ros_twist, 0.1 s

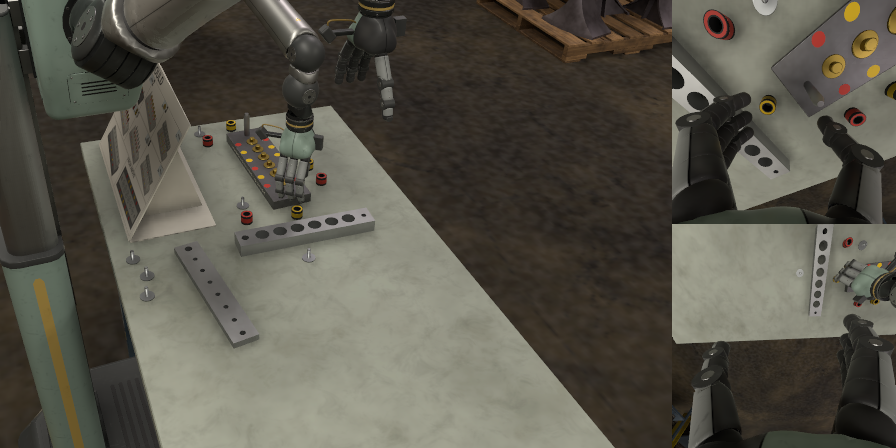R 487 -275 416, 0 0 -100, 0 100 0, 126, tips 0 -75 145, 23 74 147, 0 74 147, -23 74 147. L 459 -32 76, 0 1 -100, 65 76 0, 77, tips 0 49 145, 23 -45 146, 0 -45 146, -23 -45 146. Base. Camera -77 -1306 1008, 36 71 -60, 91 -41 6

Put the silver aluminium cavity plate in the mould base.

right_twist: {linear: {x: 0.000, y: 0.000, z: 0.000}, angular: {x: 0.00, y: 0.00, z: 0.00}}
right_gripper: {position: 0.126}
right_thumb: {thumb_x: 0.000, thumb_y: 0.000, thumb_z: 0.000}
right_index: {index_x: 0.000, index_y: 0.000, index_z: 0.000}
right_middle: {middle_x: 0.000, middle_y: 0.000, middle_z: 0.000}
right_ring: {ring_x: 0.000, ring_y: 0.000, ring_z: 0.000}
left_twist: {linear: {x: -0.015, y: -0.106, z: 0.005}, angular: {x: -0.03, y: 0.00, z: 0.70}}
left_gripper: {position: 0.072}
left_thumb: {thumb_x: 0.000, thumb_y: 0.000, thumb_z: 0.000}
left_index: {index_x: 0.000, index_y: 0.000, index_z: 0.000}
left_middle: {middle_x: 0.000, middle_y: 0.000, middle_z: 0.000}
left_ring: {ring_x: 0.000, ring_y: 0.000, ring_z: 0.000}
cmd_vel: {linear: {x: 0.000, y: 0.000}, angular: {z: 0.00}}
